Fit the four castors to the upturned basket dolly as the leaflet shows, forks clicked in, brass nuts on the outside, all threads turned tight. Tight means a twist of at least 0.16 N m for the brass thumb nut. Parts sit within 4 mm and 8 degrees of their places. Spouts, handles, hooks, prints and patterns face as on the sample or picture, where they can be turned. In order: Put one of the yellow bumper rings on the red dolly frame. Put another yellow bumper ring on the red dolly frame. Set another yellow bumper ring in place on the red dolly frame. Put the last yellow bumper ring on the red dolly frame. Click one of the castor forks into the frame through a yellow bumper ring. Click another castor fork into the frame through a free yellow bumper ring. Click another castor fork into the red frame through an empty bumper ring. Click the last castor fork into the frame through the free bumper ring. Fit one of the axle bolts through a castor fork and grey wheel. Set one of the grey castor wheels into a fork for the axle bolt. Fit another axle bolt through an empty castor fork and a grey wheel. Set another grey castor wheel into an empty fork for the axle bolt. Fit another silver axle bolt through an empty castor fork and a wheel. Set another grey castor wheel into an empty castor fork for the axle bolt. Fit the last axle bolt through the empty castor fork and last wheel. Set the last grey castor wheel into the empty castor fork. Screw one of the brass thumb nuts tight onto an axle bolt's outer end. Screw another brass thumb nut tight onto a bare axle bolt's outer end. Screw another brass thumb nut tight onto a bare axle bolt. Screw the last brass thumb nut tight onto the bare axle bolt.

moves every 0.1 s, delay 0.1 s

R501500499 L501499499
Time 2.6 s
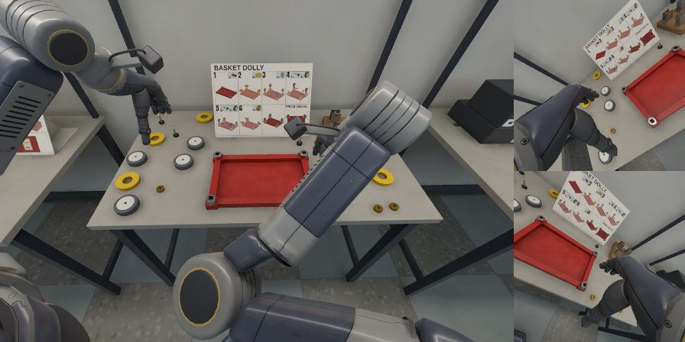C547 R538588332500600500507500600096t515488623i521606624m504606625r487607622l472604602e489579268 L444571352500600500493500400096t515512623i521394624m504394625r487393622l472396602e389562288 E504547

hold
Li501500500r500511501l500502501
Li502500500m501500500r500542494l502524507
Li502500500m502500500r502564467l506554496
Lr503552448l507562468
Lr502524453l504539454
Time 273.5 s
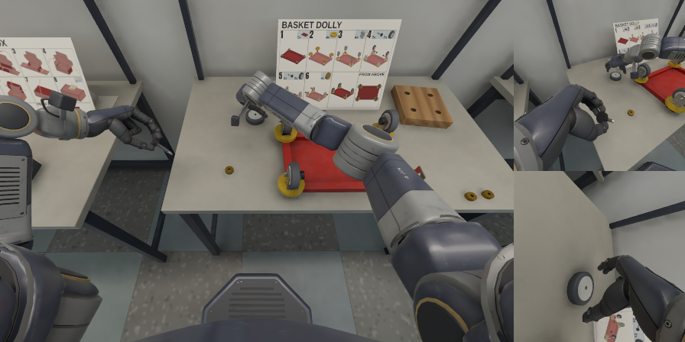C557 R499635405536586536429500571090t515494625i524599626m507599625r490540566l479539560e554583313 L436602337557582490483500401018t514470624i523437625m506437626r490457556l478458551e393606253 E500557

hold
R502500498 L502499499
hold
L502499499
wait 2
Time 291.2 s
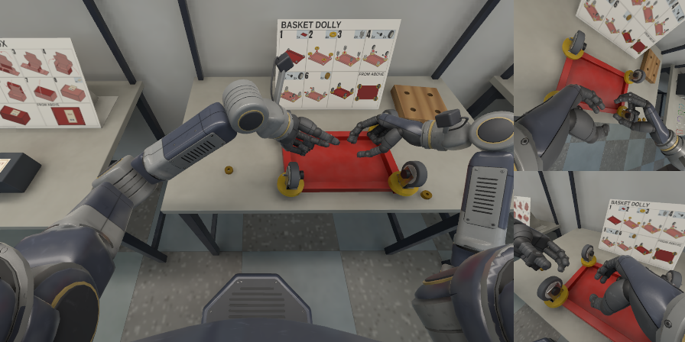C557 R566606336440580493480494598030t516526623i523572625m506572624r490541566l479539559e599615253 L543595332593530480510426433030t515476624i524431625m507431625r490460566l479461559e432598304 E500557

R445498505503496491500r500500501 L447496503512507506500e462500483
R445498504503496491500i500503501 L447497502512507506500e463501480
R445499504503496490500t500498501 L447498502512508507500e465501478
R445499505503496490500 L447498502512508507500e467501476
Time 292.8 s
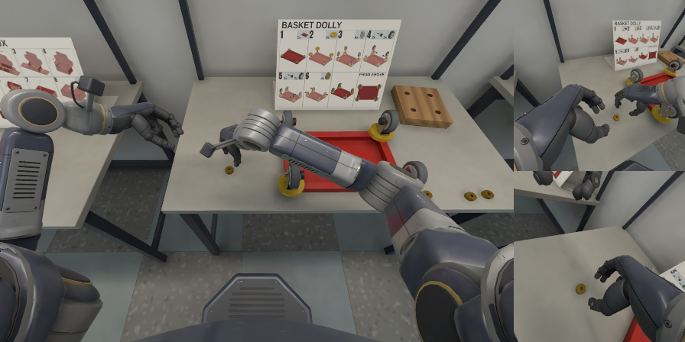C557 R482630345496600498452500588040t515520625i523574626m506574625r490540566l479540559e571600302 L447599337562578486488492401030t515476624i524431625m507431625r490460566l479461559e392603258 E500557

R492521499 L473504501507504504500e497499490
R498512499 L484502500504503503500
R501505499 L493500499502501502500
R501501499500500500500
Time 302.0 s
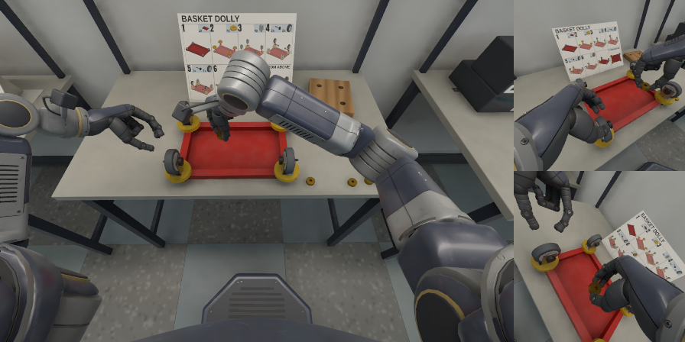C557 R479602345500600500450500587019t515528625i524563626m506561626r490543556l478542551e564584312 L437602338557582490483500401030t515476624i524431625m507431625r490460566l479461559e392604253 E500557

hold
R504499496499501502500 L503494499499499500500t500501500m500499500
R506499492498502504500 L502489499496498499500
R510499485497503507500 L504481499493496498500
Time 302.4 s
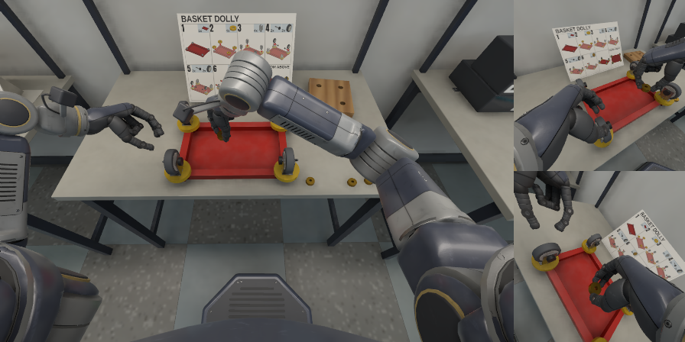C557 R479602344498600499451500587019t515528625i524563626m506561626r490543556l478542551e563585312 L437600338557582490484499401030t515476624i524431625m507430625r490460566l479461559e391603254 E500557

R515500480495504510500 L506473500490494498500
R520500474493506513500 L508464500487493497500
R522500471492507514500 L509459500485492497500e485461526
R522500470492507515500 L509457500484491497500e487458526
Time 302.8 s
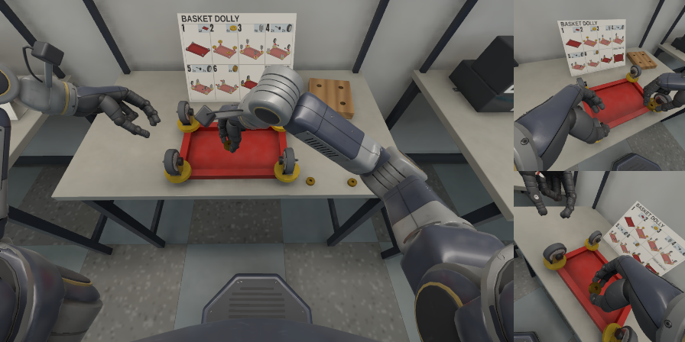C557 R485602336484599493456500590019t515528625i524563626m506561626r490543556l478542551e571593307 L439589338561578483491485401031t515477624i524431625m507430625r490460566l479461559e386594261 E500557

R523500470492507515500 L508458500484491496500e493459527
R525501473492507515500 L511462501484491496500e496463523
R527501477492507515500 L516468501484491496500
R531501484492507515500 L524476500484491496500
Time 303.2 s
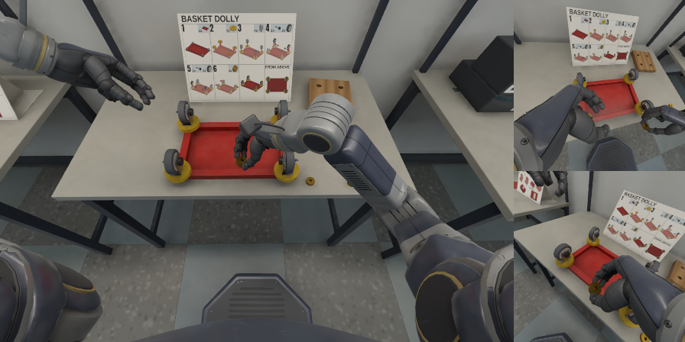C557 R495603322458589484468502595019t515528625i524563626m506561626r490543556l478542551e580608292 L444570338568568473504459409031t515477624i524431625m507430625r490460566l479461559e382576272 E500557

R534501490492507514500e510527449 L531485501484491496500
R537502495492507514500e504524449 L538494501484491497500
R538502497492507515500e495522450 L542499501484491497500
R538501497492507515500 L543501501485491496500
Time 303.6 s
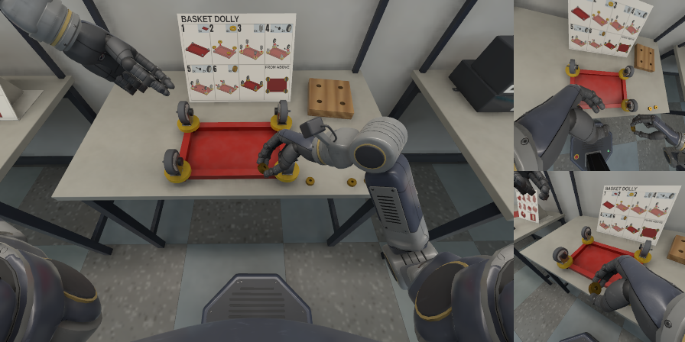C557 R509603319437575480477507597019t515528625i524563626m506561626r490543556l478542551e583621269 L458564339576557467513438423031t515477624i524431625m507430625r490460566l479461559e385567282 E500557

R538501497492507515500 L543501501485491496500
R536505500492507515500t502519494 L543501501484491496500e517491523
R533509505492507515500 L542501501484491496500
R528513511492507515500 L542501501484491496500
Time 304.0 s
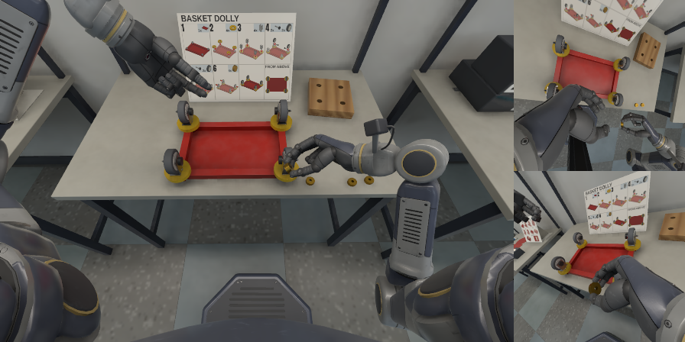C557 R524603319419556480486514598019t515528625i524563626m506561626r490543556l478542551e576628251 L477563340583544466518421442031t515477624i524431625m507430625r490460566l479461559e392562292 E500557

R523517516492507515500 L542501501484490496500
R520521520492507514500 L540504500485490496500
R518523521492507514500 L535510499485491497500
R517523522492507515500 L527519499484491497500
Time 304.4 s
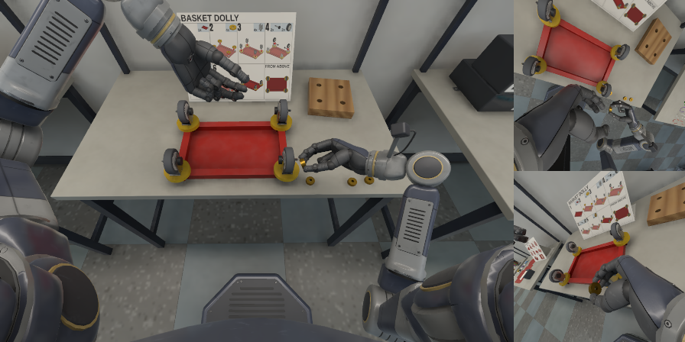C557 R533610327407534484492524597019t515528625i524562626m506561626r490543556l478542551e568630246 L495565340590532470520409465031t515477624i524431625m507430625r490460566l479461559e401562301 E500557

R516523522492507515500 L519527499484491496500e508518503
R514524522493507514500 L511535499484491496500e501524496
R512524520493507513500 L506541498485491496500e500529493
R509522515494506510500 L504543498485491496500e500532491
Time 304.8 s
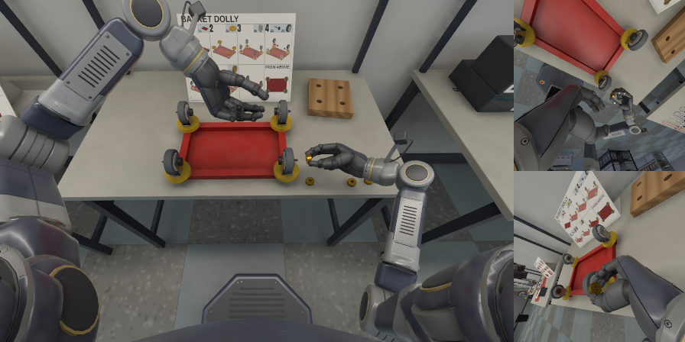C557 R539619336401513490495532594019t515528625i524562626m506561626r490543556l478542551e567630245 L503576340594521475519403488031t515477624i524431625m507430625r490460566l479461559e405570303 E500557

R505518510496504507500 L504543498484491496500e501531490
R501513506498503504500 L504544498484491497500e502529489
R498508502 L504544498485491497500e504529488
L504543498485491497500e505528488
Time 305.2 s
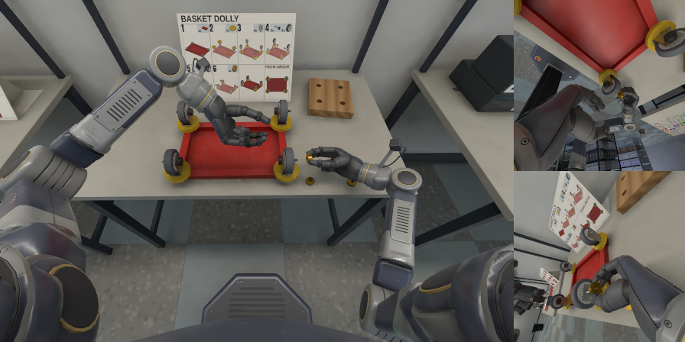C557 R542627342400500497497538592019t515528625i524562626m506562626r490543556l478542551e567631246 L505597340599509486512402517031t515477624i524431625m507430625r490460566l479461559e405583298 E500557

R499500499500500500500 L505543498485491497500e506527488
L505542498485491497500e508525489
L506541498486492497500e509523489
L506536498489494498500e509519492
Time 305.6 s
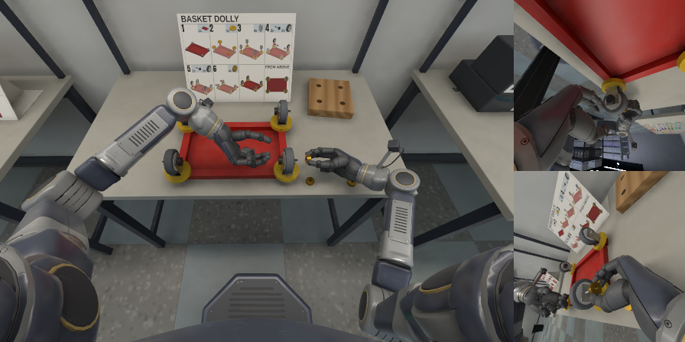C557 R541628342400500497497538592019t515528625i524562626m506561626r490543556l478542551e567631246 L507616341600502498503408540031t515477624i524431625m507430625r490460566l479461559e408596293 E500557

L506529498492495498500e509514495
L505519499495497499500e507509497
L504511499
L502504499
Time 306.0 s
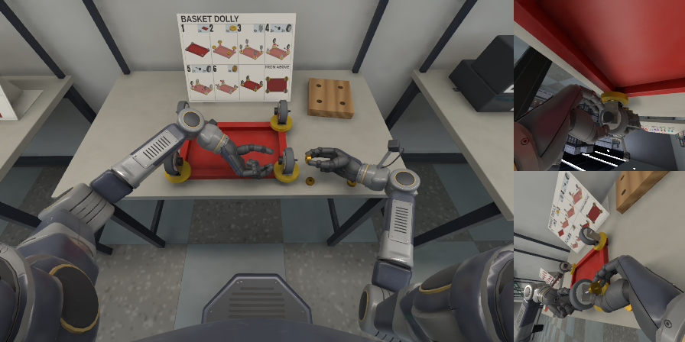C557 R541628342400500497497538592019t515528625i524562626m506561626r490543556l478542551e567631246 L510627341600500503498413550031t515477624i524431625m507430625r490460566l479461559e411602290 E500557

hold
L500499499
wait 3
R499499499 L499499499
R498499499i497486495 L498499499
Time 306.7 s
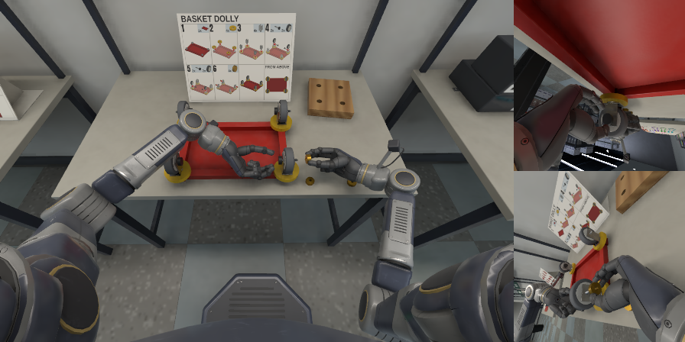C557 R541628342400500497497538592019t515528625i524562626m506561626r490543556l478542551e567631246 L510628341600500503498413550031t515477624i524431625m507430625r490460566l479461559e412603290 E500557

L498499499
hold
hold
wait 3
R498499499 L502500499
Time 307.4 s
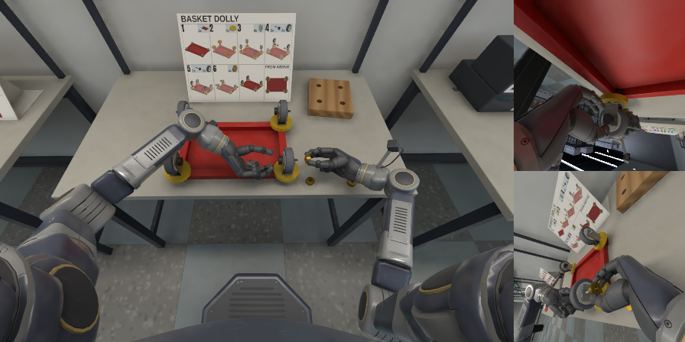C557 R541628342400500497497538592019t515528625i523562626m506561626r490543556l478542551e567631246 L510628341600500503498413550031t515477624i524431625m507430625r490460566l479461559e411603290 E500557

R496500498500500501500 L505500499
R494500498 L509499499
R493500498 L511499499
R493500499 L511500499
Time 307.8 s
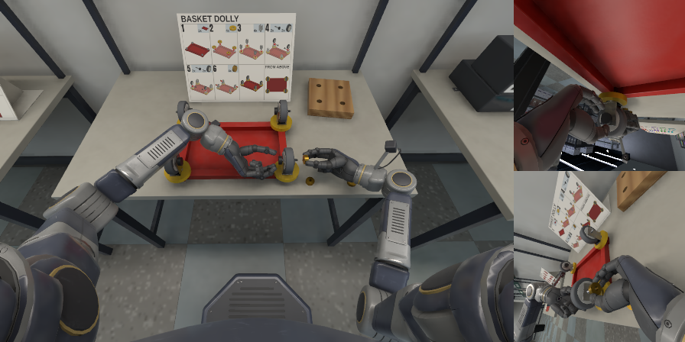C557 R539628341400499497497538592019t515528625i523562626m506561626r490543556l478542551e566631245 L513628341600500503498413550031t515477624i524431625m507430625r490460566l479461559e413603290 E500557

R495500499 L509500499
R497500499 L507499499
L504499499
hold
